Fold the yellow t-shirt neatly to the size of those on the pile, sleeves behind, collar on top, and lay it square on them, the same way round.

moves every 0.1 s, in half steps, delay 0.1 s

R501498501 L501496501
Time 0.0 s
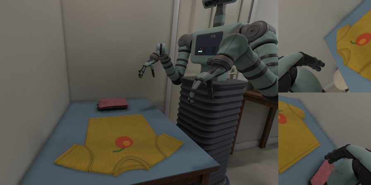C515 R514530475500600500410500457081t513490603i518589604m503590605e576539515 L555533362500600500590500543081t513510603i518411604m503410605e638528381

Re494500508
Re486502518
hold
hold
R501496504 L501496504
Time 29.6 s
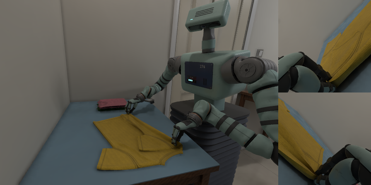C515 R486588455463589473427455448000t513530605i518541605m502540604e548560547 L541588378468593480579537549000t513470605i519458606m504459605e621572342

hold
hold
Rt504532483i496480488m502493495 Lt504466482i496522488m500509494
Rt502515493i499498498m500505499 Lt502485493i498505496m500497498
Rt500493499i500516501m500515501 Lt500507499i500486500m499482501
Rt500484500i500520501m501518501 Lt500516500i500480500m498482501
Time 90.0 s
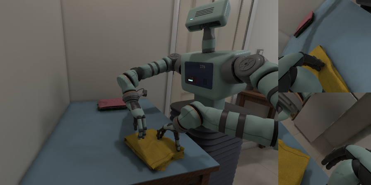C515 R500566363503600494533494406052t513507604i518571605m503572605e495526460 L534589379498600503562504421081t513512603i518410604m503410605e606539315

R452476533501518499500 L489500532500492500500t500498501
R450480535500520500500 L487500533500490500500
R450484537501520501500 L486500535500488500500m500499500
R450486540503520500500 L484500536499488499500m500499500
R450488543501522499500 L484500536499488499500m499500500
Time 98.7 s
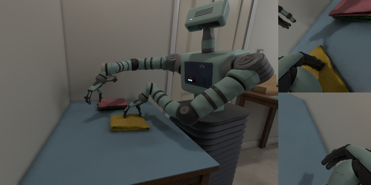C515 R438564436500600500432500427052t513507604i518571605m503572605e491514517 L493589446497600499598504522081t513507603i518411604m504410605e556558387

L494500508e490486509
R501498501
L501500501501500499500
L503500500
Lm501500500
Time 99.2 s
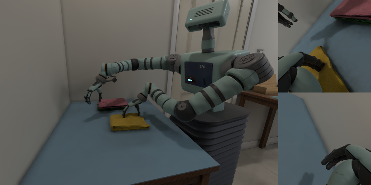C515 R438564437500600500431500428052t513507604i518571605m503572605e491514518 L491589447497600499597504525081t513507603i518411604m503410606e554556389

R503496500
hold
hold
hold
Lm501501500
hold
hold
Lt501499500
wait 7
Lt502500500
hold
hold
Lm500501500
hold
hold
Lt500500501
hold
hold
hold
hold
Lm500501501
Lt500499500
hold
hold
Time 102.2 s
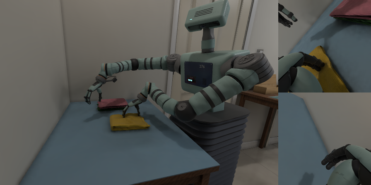C515 R438564437500600500431500428052t513507604i518571605m503572605e491514518 L491589447497600499597504525081t513506603i518411604m503410605e554556389

hold
hold
Lm501501500
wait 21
Re502530496
Re507564493
Re510576488 Lm500500501
Re514582479
Re517586468
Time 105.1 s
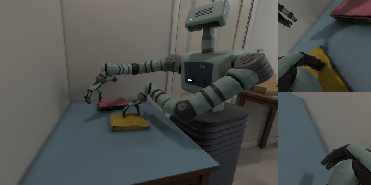C515 R438564437500600499431500428052t513507604i518571605m503572605e492524517 L491589447497600499597504525081t513506603i518411604m504410605e554556389

Re520582460
Re522578450
Re525576439 Lm501501500
Re527570429
Re529560419
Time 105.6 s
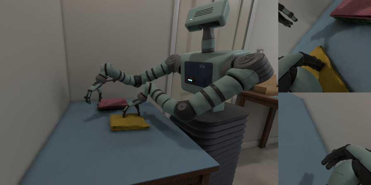C515 R438564437500600499431500428052t513507604i518571605m503572605e499547506 L491589447497600499597504525081t513506603i518411604m503410606e554556389

Re531548412
Re528534418
hold
Lm501500499
hold
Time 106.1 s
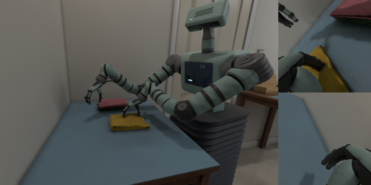C515 R438564437501600499430500428052t513507604i518571605m503572605e506558487 L491589447497600499597504525081t513506603i518411604m504410606e554556389

hold
Lm500501500
Lt501499500
Rt500502500i500499500m500499500 Lt500497502i500503501m500504501
Rt500505500i500495500m500495500 L501496499t500488502i500512502m500509501
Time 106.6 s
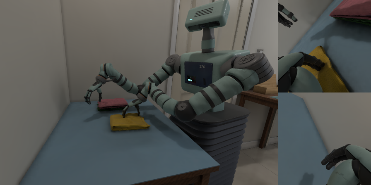C515 R438564437500600500431500428052t513507604i518571605m503572605e506558487 L491589447497600499597503525081t513506603i518411604m504410604e554556389

Rt500506500 L501488499t499484501i500517501m500514500e490488492
Rt500502500i500499500m500500501 L501482499503502500500t499488500m500513500e485484487
Rt501511500i500494500m500498500 L500474494504502499500t500492499i500511500m500512500e485484484
R506496500500502500500t500501500i500499500m500499500 L499466490504502499500t500498499m500512500e483478478
R508496500500504500500t500508499i500494499m500496499 L498464486504504499500t500496500i500505500m500505500e480472472
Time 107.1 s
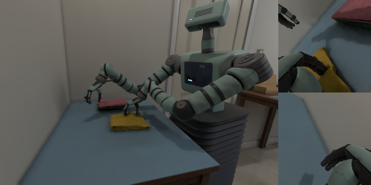C515 R438564437500600500431500428043t513512604i518567605m503569605e506558487 L491586447497600501597502524053t513492605i518428605m504425605e551553387

R511500501500506497500t499497500i500501500m500499500 L497462481506504497500i500503500m500505500e479466465
R515500502500508497500t500497500 L494460473506504497500t500491500i500506500m500502500e478462458
R520500504500510497500e512512492 L489462464506504497500t500501500i500501500m499500500e484468455
R522502504502512496500 L486466458506504497500t500501500m500501500
R525504501502514496500 L482470454509506498500t500502500m500501500
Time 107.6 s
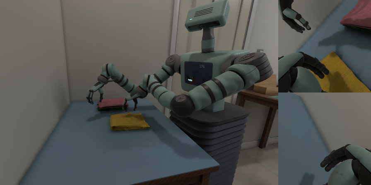C515 R441565438502600499426501433040t513513604i518565605m503566605e508560487 L489576440499600506598500521039t513485604i518435605m504433605e546545377

R528504501502514496500 L480474451509506498500
R531504501502516496500 L478478449506504497500
R532504503500516494500 L478482449506504497500
R531504501500516494500 L475486449507504499500
R533506500502518493500 L474490451509504498500
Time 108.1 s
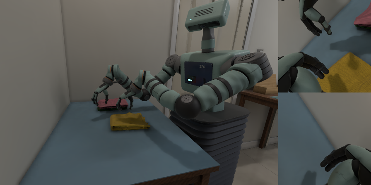C515 R448567439506600499417505444041t513513604i518566605m503566605e513565485 L483570427502599512599496516041t513488604i518434605m504434605e547542366

R533506500502518493500 L474494453506506497500
R530506500502516496500 L472498458506504497500
R528506501502514496500 L473500465506504497500
R525504501502514496500e510508499 L475500469504504499500
R521502500502512496500e504504507 L477502475503502500500
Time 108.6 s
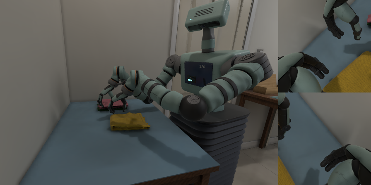C515 R456569439511599499410510458041t513513604i518566605m503566605e519569482 L475569416506598519599492511041t513488604i518434605m504434605e548540359

R518502499500510497500e501502507 L480502481503502500500
R514500501500506497500e501502504 L485502487503502500500
R511500501500504497500 L489502491503502500500
L493500495
hold
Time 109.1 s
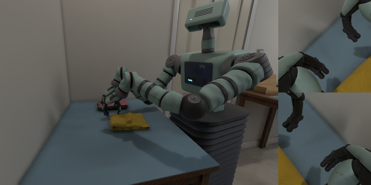C515 R460571439514599498407512466041t513513604i518566605m503566605e520571483 L469571411507597521599491508041t513488604i518434605m504434605e548539358

R503496500
hold
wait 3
L503496497
hold
hold
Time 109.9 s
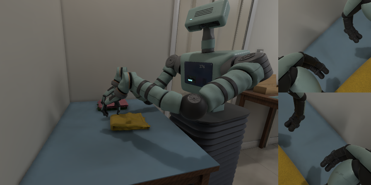C515 R460571439514599498407513466041t513513604i518566605m503566605e521571483 L468571410507597521599491508041t513488604i518434605m504434605e548539358

hold
R503496497 L504496496
R503496492 L506496492500498500500 B500499497
R505496485500498500500 L506498486 B500498495
R505496482500496500500 L508498482500496500500 B500498493
R505496476500496500500 L510496478500496500500 B500497491
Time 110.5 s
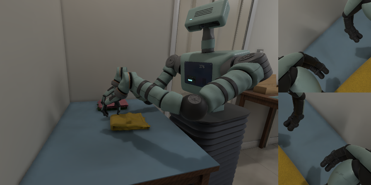C515 R461571438514599498407513466041t513513604i518566605m503566605e520571483 L469571410507597521599491508041t513488604i518434605m504434605e547540358

R507496469500496500500 L511496471500496500500 B500496488
R507498464499494501500 L514496465500494500500 B499496486
R509496459499494501500 L515498460500494500500 B499496485
R511494455500492500500 L516496458500494500500 B500495483
R509496451500492500500 L518496454500492500500 B500494482
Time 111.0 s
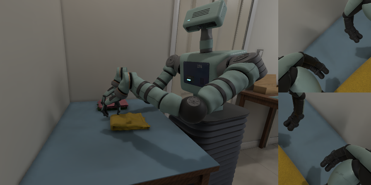C515 R461571438514599498407512466041t513513604i518566605m503566605e521569485 L469571409507597522599491509041t513488604i518434605m504434605e546541355

R508498449500492500500 L516498450500492500500 B500493481
R511498447500492500500 L518498448500492500500 B500493479
R511496444499492501500 L519498447499490499500 B499493478
R513496443499490501500 L522496444499490499500 B499493478
R514496441500490500500 L524496443500490500500 B499493477
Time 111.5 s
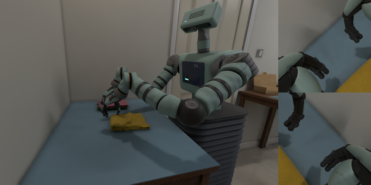C515 R460571438514599498407513466041t513513604i518566605m503566605e521566488 L469571409507597522599491509041t513488604i518434605m504434605e544542354

R511496438500490500500 L521496443500492500500 B500493477
R510496440499490501500 L520498441500492500500 B500493477
R511498441497492500500 L518498443500490500500 B500492477
R513496443499492499500 L521496446500490500500 B499492477
R511494447500490500500 L521496449499492499500 B499493478
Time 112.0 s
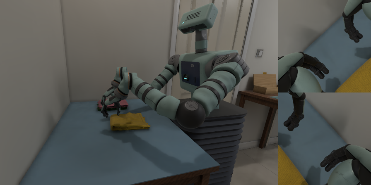C515 R461571437514599499407513466041t513513604i518566605m503566605e521562491 L469571409506597522599491509041t513488604i518434605m504434605e543543352

R512494448499490501500e488482481 L519496450499492499500 B500494479
R511496450499492501500e488482484 L518498451500492500500 B500494481
R508500452500492500500 L515498454500492500500 B499494482
R509498457499494501500 L516496458500492500500 B499494483
R510496464499494501500 L516496464500494500500 B500495485
